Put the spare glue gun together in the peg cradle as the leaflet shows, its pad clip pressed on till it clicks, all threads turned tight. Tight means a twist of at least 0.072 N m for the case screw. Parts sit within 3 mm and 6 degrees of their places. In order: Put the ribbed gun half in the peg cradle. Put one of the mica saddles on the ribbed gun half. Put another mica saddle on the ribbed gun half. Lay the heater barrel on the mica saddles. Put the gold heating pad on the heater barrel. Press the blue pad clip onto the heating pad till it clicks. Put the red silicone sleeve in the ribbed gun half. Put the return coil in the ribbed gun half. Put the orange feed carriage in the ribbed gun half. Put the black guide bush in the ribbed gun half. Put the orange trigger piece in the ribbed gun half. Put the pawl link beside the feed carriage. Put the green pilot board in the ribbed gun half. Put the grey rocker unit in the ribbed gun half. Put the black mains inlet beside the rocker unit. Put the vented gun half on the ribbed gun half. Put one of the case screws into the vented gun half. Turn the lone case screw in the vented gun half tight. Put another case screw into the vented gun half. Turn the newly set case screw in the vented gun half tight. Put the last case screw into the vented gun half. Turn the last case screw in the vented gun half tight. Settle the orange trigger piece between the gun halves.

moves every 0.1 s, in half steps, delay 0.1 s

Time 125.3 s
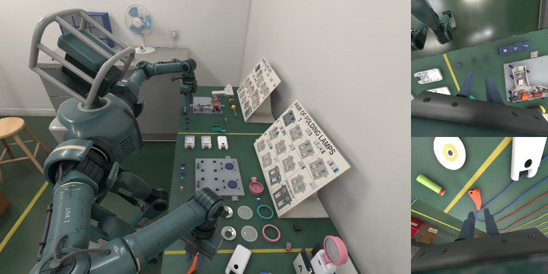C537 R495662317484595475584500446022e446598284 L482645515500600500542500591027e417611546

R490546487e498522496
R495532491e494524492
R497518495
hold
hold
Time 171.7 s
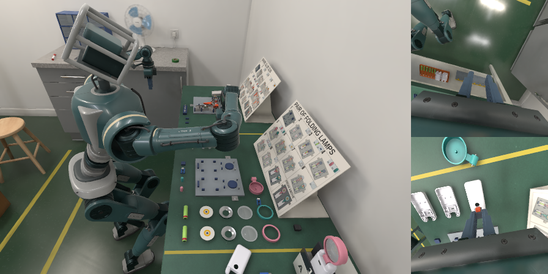C537 R529653464499600500599501514013e518600387 L420645566500600500492500600027e348611561

R467498610503408500500
R465498611500408500500
R465498609500410500500e475498609
R466498604501412498500
R474498585503428500500
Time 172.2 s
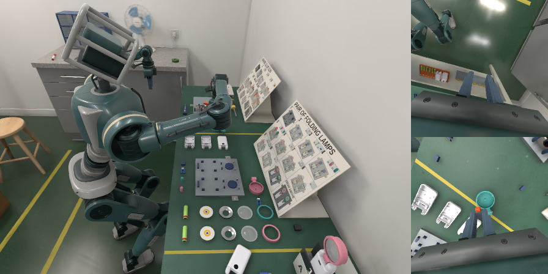C537 R519652494499600499554501584013e515601416 L420645566500600500492500600027e348611561

R480498562503448500500
R490498534501472498500
R498500512501490498500
hold
hold
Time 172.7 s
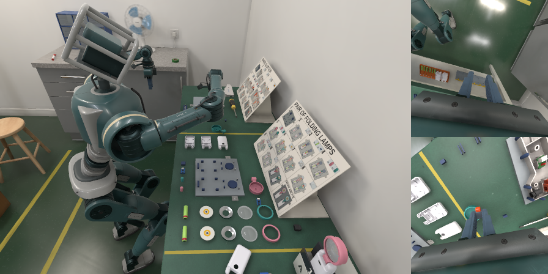C537 R515652505500600500523500597013e509601430 L420645566500600500492500600027e348611561

hold
B500501501
B502503510
B505507527
B508512545
B510515556
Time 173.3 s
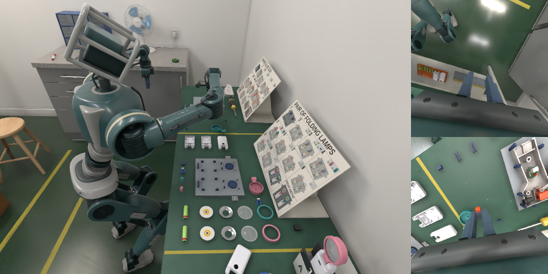C537 R512652513500600500518500598013e509601435 L413645569500600500487500599027e344611561

B511516560
B511515557
B509513546
B505508530
hold
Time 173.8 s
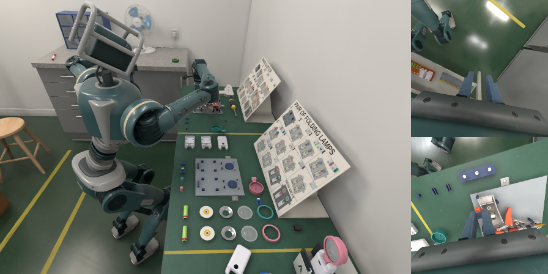C537 R494652544500600500498500600013e507601467 L387646579500600500467500594027e320611556

R501498498
hold
hold
hold
hold
R500520500
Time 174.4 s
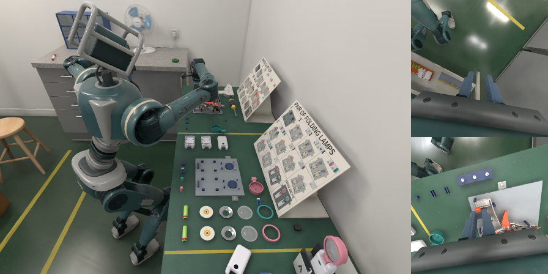C537 R493652544500600500497500600013e507601470 L386645578500600500466500594027e317611555

R500540503
R500548503
R500542500
R498526499
R500510500
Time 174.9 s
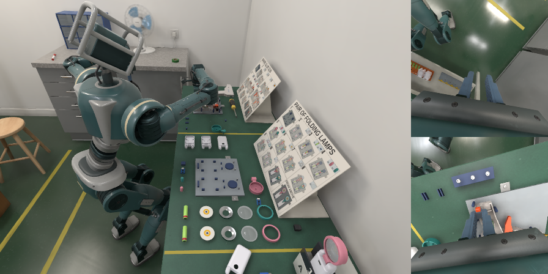C537 R493661545500600500497500600013e507606470 L386645579500600500466500594027e317611555

hold
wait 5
R501500498
R501504498
R501510498
R500516500
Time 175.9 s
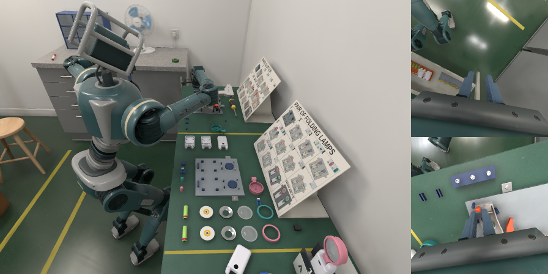C537 R493662545500600500497500600013e507607470 L386645578500600500466500594027e317611555

R500514500
R503510500
R503506500
hold
hold
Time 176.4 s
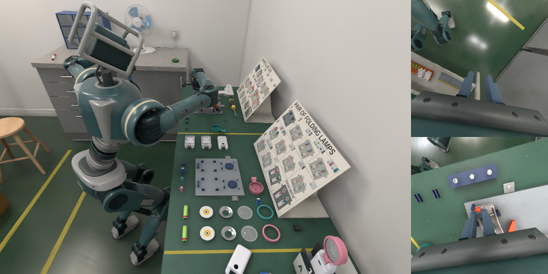C537 R494665545500600500497500600013e507608470 L386645578500600500466500594027e317611555

R500502500500500500510
R500502500500500500507
hold
hold
hold
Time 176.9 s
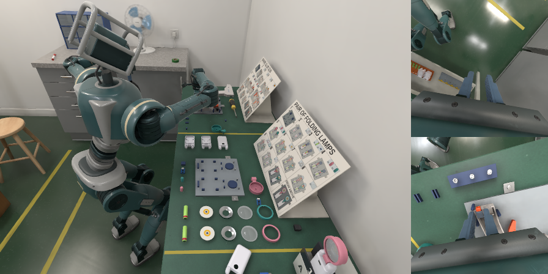C537 R494665545500600500497500600020e507608470 L386645578500600500466500594027e317611555

hold
R500490500
R501476498500502500500
R508458491500510500500
R518450481502522501515
R536464462503546503500
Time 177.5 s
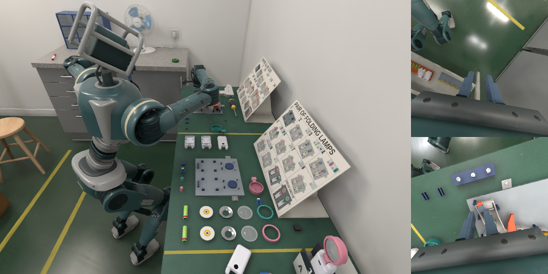C537 R495659543500600500503500600020e508606469 L386645579500600500466500594027e317611555

R554480441504570501500
R565492427503586503500
R568496424503590505500
R571496423503592505500
R572496422503592505500
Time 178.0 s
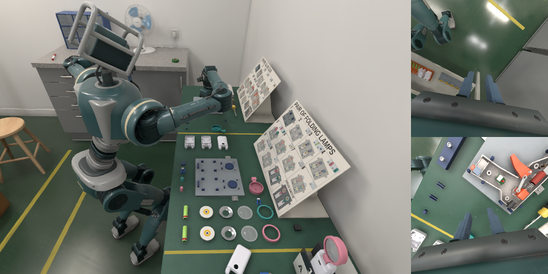C537 R511655526499600505567497574035e520603451 L386645579500600500466500594027e317611555

R569496422502592507500e527494411
R569498422504592508500
R569496425504592508500
R568496424502590510500
R567496425501588511500
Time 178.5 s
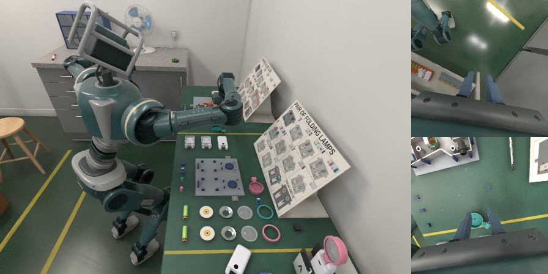C537 R530654505498599510600502496035e527602426 L386645578500600500466500594027e317611555

R564498428501584511500
R551498444501566508500
R535498464501544506500
R517498483500524503500
R505500494
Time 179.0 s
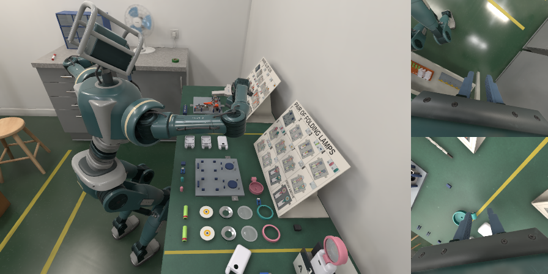C537 R544653490497599514579511440035e528604410 L386645578500600500466500594027e317611555

hold
hold
B499499499
B497496495
B492490487
B486483477
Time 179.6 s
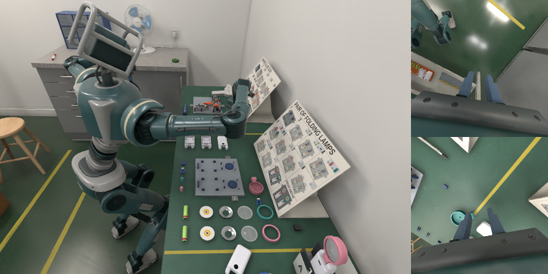C537 R544653487497599513578510438035e527604408 L387646577500600500467500595027e318611555

B480476469
B476471463
B474469460
B473468458
B474469459
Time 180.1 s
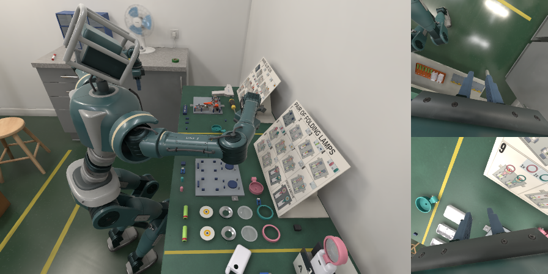C537 R550653450499599514569511429035e523604376 L405645559500600500480500598027e333611547

B477472463
B481477469
B486482477
B491489485
hold
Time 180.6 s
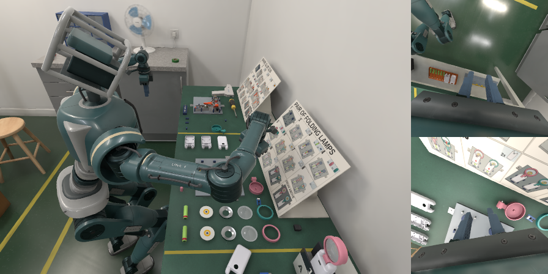C537 R550653415501599514560511421035e514604343 L420645541500600500492500600027e347611537

hold
hold
hold
hold
hold
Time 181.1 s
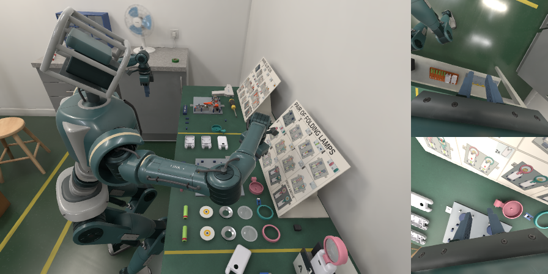C537 R550653414501599514560511421035e513604341 L420645541500600500492500600027e348611536

R501500498500502500500
R500498490500512503500
R503498477502528504500
R506494458504552508500
R508492440505574512500
R509492430504586517500
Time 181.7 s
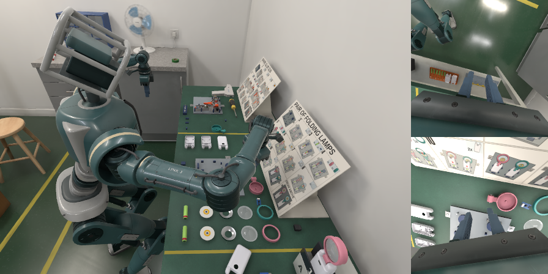C537 R551652407500599516534515407035e512605336 L420645541500600500492500600027e348611536

R510492428503588518500
R511490426503590518500
R511490426503590518500
R510492428505588519500
R510492425503590521500e471498463
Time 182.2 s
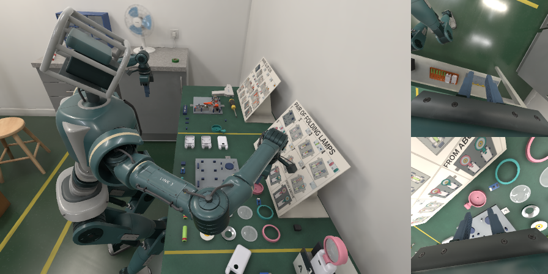C537 R554650387499598520451517415035e504607323 L420645541500600500492500600027e348611536

R511492424502590523500
R514492423502590523500
R523498418505586519500
R537504411506580515500
R558516411505564509500
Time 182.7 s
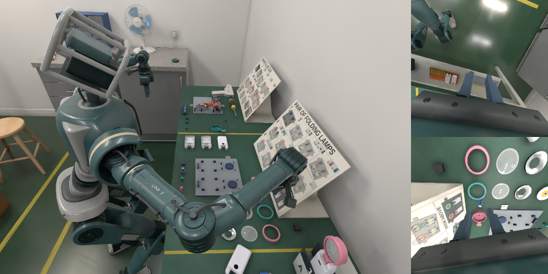C537 R559648366499596526402504480035e496608314 L420645541500600500492500600027e348611536

R577528419503544503500
R588534440500522500500
R587536460497504500500
R571530480494496501500
R550520492496494499500
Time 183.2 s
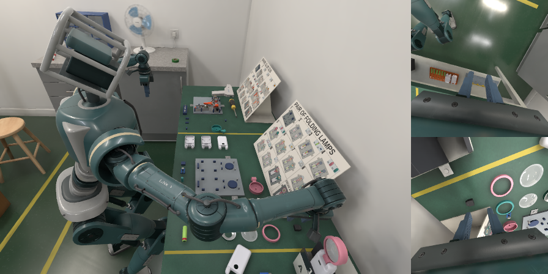C537 R580656349502596528400500508035e502609321 L420645541500600500492500600027e348611536

R527510499
R509504502498496499500
hold
R502500501
hold
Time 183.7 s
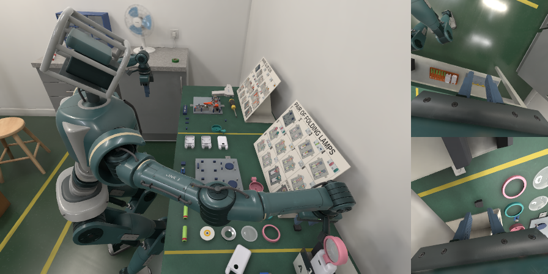C537 R585658349502596527400500505035e508609330 L420645541500600500492500600027e348611536

hold
hold
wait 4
R493494499
R486486499497500500500
R476472498493498499500
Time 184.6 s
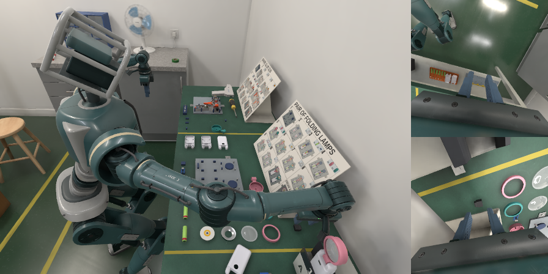C537 R584657348502596526400500505035e508609329 L420645541500600500492500600027e348611536

R467462499491490498500
R467462499492470494500
R474470500493448489500
R486482499496428486500e490490490
R493494499497416485500
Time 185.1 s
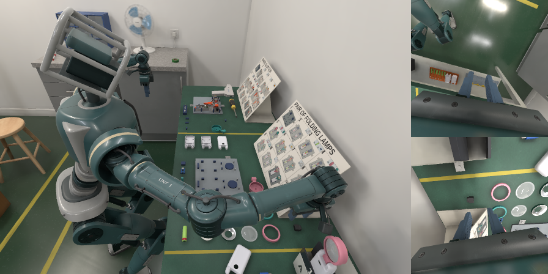C537 R577648348502598520403507476035e503606321 L420645541500600500492500600027e348611536

R497500500498412483500
R500500500498410483500
R500500500500408482500
R502500501500408482500
R500500500498408483500
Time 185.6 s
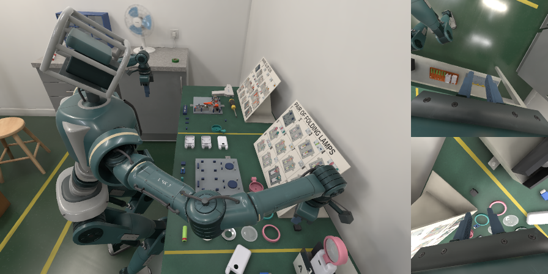C537 R576648348502598520455519413035e502606321 L420645541500600500492500600027e348611536

R502500501498410483500
R500500500500410482500
R498500499500410482500
R500500500498408480500
R500500500497408482500e502496501
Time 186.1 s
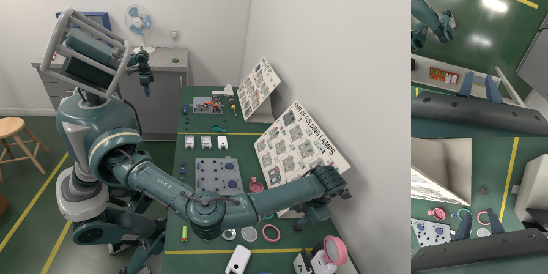C537 R576648348502598520540518410035e502607321 L420645541500600500492500600027e348611536

R500500500498410483500
R502500501500410482500
R504504501502412481500
R510510503507418482500
R522522508514438486500
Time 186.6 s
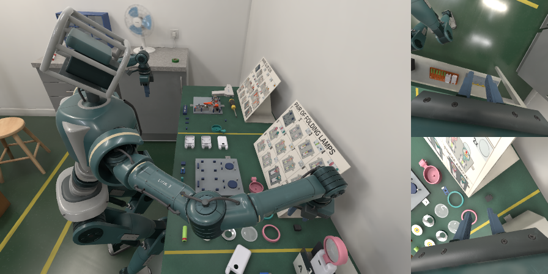C537 R577649348502598522595505470035e502607321 L420645541500600500492500600027e348611536

R531532513523462488500
R532534511525482492500
R529530509521494497500
R519518508514500499500
R509508505
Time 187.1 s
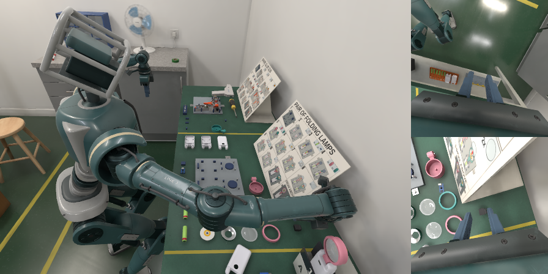C537 R584656351502592540600500496035e507610327 L420645541500600500492500600027e348611536

hold
R502500501500500500500
hold
hold
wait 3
R500504500
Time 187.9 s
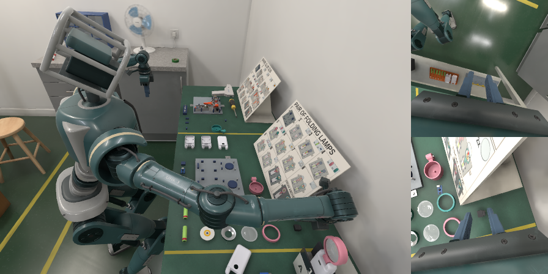C537 R585657352502591541600500495035e508611329 L420645541500600500492500600027e348611536

R499510502500502500500
R499524502
R498538499
R500548500
R500546500
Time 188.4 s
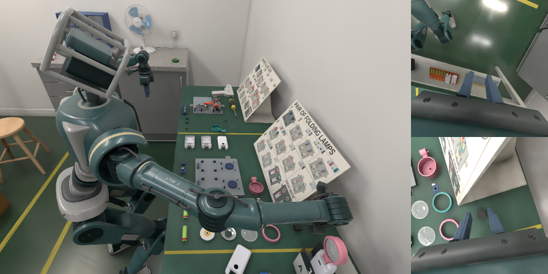C537 R585663352503591541600500494035e508613328 L420645541500600500492500600027e348611536

R500530500
R500514500
R500506500
hold
hold
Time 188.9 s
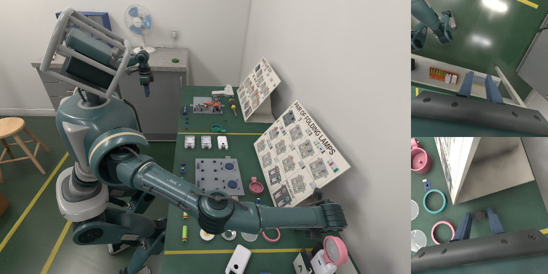C537 R585669352503591541600500494035e508616328 L420645541500600500492500600027e348611536

R500500500500500500481
hold
hold
hold
hold
hold
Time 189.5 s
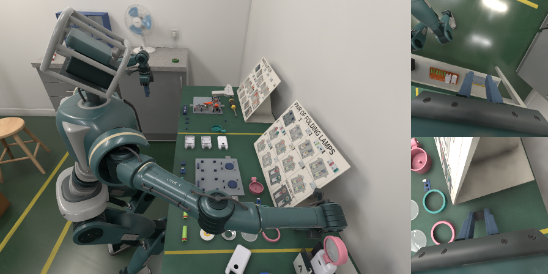C537 R585669352503591541600500494022e508616328 L420645541500600500492500600027e348611536

R500500500500500500494
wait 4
R500490500
R500480500
R497462500
R493450499497500500500
R477444497490500500500e480470471
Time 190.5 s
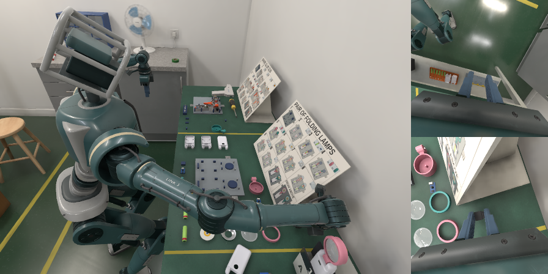C537 R584663352503591541600499494022e508614328 L420645541500600500492500600027e348611536

R460446498482502500500
R443458510477508502500
R435474529478516505500
R433490559482532506500
R433498585488546505500
